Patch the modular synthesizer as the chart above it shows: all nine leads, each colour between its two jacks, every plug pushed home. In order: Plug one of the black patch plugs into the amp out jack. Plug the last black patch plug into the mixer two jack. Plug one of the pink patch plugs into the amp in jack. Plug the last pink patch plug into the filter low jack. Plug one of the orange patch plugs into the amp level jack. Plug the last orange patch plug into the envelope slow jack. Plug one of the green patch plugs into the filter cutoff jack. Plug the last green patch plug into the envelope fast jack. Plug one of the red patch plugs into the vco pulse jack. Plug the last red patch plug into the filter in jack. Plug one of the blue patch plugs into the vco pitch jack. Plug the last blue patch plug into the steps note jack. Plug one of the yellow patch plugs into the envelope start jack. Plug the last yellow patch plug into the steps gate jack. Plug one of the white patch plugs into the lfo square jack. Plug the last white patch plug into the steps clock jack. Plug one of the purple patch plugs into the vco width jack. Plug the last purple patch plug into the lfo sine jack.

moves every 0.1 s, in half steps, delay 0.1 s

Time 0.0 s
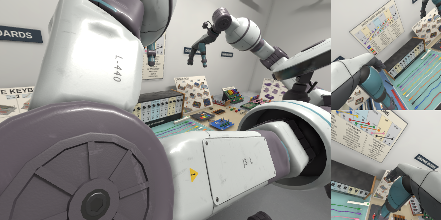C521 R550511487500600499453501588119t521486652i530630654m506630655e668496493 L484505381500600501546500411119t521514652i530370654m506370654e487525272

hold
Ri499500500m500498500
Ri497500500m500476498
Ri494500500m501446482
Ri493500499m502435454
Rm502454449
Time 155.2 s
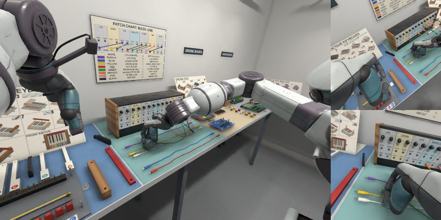C521 R484606405472594479450505587000t523544634i527568636m509555580e613530445 L449551337525596491550480416009t524462633i526421635m509445593e458539214

R500464502e504478496
R500470502e504478496
hold
hold
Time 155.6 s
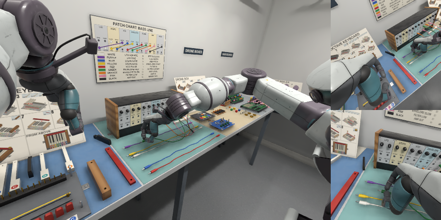C521 R484600405472594479450505587000t523544634i527568636m509555579e615526444 L449551336525596491550480416009t524462633i526421635m509445593e458539214

hold
hold
R500484500
R500466500
R504444504502504500500e508466494
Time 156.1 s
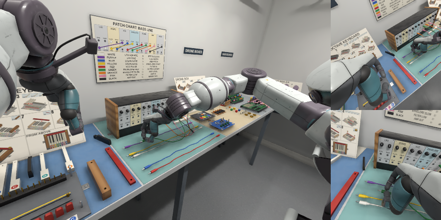C521 R484599405473594479450505587000t523544634i527568636m509555579e615526444 L449551337525596491550480416009t524462633i526421635m509445593e458539214

R512436507502512500500e509458491
R527436514506530504500e509454489
R544448523508546504500e507454488
R550456529510554501500e495454482
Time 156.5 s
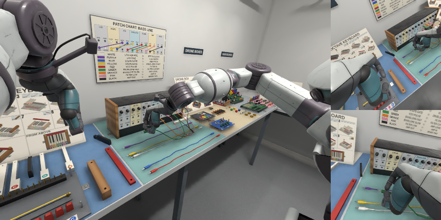C521 R487587407470594484459502591000t523544634i527568636m509555579e617518443 L449551336525596491550480416009t524462633i526421635m509445593e458539214

R550462533512558499500e485454479
R546476535514558499500e473464478
R540490540514558497500e465472478
R533510544512558495500e453490481
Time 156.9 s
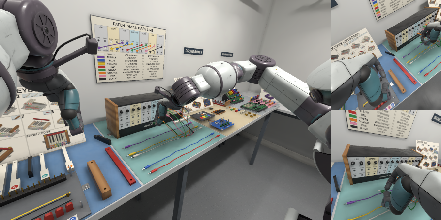C521 R497579414465594504498495600000t523544634i527568636m509555579e616510440 L449551337525596491550480416009t524462633i526421635m509445593e458539214

R527524548512558495500e445502481
R521540553514560493500e437514482
R517546555513558491500e433520480
R512548557511556491500e432506472
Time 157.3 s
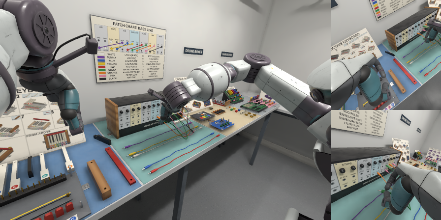C521 R503583425473593524537487592000t523544634i527568636m509555579e606509436 L449551337525596491550480416009t524462633i526421635m509445593e458539214

R502544562509554491500t503513493m500501499e432502468
R482536567507544492500e432504466
R464530566506534494500e427504460
R457520559504522496500e438508466
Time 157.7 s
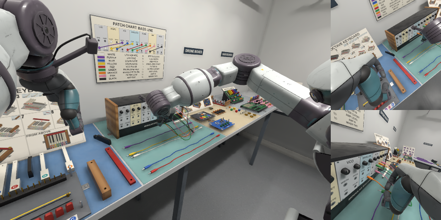C521 R504591438490592537567479571000t524544634i527568636m509556579e593511431 L449551336525596491550480416009t524462633i526421635m509445593e458539214

R461512546504514498500e454514477
R478508527
hold
hold
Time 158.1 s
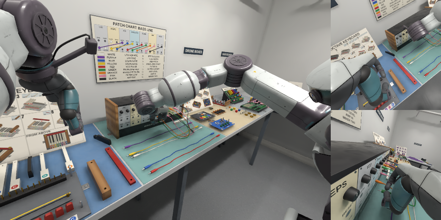C521 R497594448497592540574476562000t524544634i527568636m509556578e583513426 L449551337525596491550480416009t524462633i526421635m509445593e458539214

hold
R493498510502504502500
R487496519502506502500
R485498519500506502500
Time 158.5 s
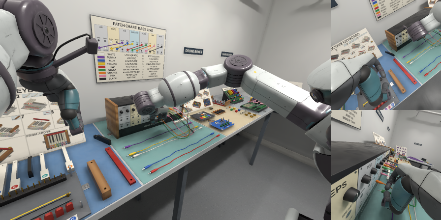C521 R497594448496592540574476563000t524544634i527568636m509556578e583514426 L449551336525596491550480416009t524462633i526421635m509445593e458539214

R489498515500504502500
R493500512
R495500510
R494500506
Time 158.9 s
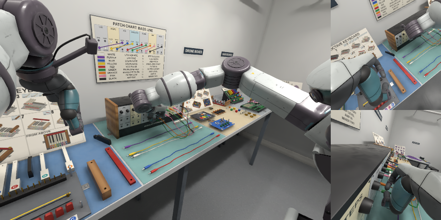C521 R494594452496591541577477559000t524544634i527568636m509556578e581515425 L449551337525596491550480416009t524462633i526421635m509445593e458539214

R494500504
hold
hold
hold
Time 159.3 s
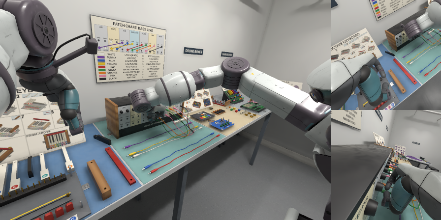C521 R494594453496591541577477559000t524544634i527568636m509556578e581516425 L449551336525596491550480416009t524462633i526421635m509445593e458539214

R498500502t505520489i504483490m500500501
R498500504t506529481i506475482
R496502506t506530480i506474481
R496502508t507531479i507473480
